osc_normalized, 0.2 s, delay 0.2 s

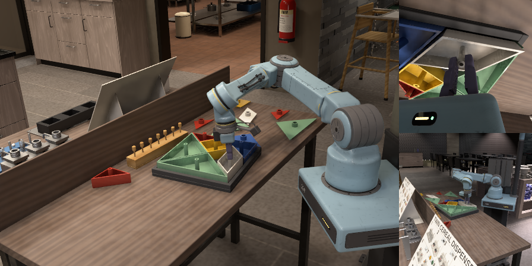R 385 -181 874, -9 2 -100, 20 98 0, 12. Base. Camera 615 1082 1530, -10 -91 -41, -99 13 -4

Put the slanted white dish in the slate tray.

[-0.002, 0.005, -0.027, 0.000, 0.000, 0.000, 0.99, 0.000, 0.000, 0.000]
